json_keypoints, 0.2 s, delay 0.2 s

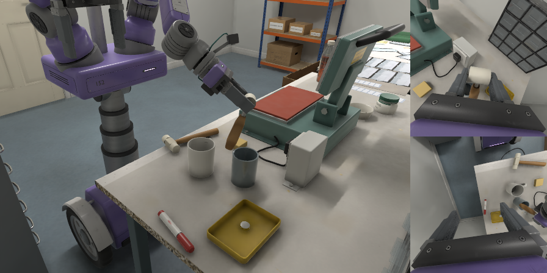R 504 -293 397, 0 0 -100, 0 100 0, 94. L 677 -11 241, 69 36 -63, 55 -82 14, 47. Camera 1049 -575 534, -58 64 -50, 74 68 1
{"right": {"points": [504.0, -293.1, 516.9, 504.2, -350.0, 396.9, 504.1, -236.0, 397.0]}, "left": {"points": [594.1, -53.6, 315.9, 696.0, -38.7, 245.6, 658.9, 16.8, 236.0]}}

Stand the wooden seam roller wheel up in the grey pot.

{"right": {"points": [503.7, -293.1, 517.1, 503.8, -350.0, 397.0, 503.8, -236.0, 397.1]}, "left": {"points": [607.5, -47.3, 307.6, 712.4, -21.2, 248.1, 683.9, 28.8, 247.5]}}
